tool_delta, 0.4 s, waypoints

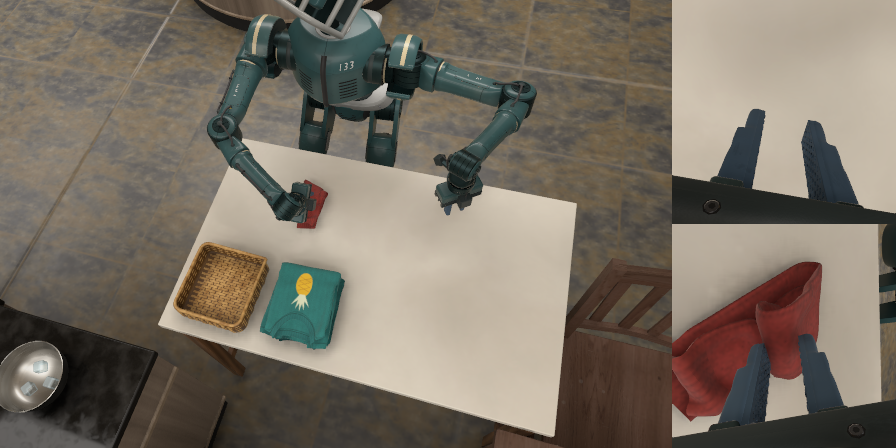R -194 1354 794, 16 80 57, 21 -60 77, 24. L 221 1254 688, 0 100 0, 95 0 32, 30. Base. Camera 1407, -7 88 46, 100 8 0

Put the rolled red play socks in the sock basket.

R499509484513500500500 L500500500 B500500500
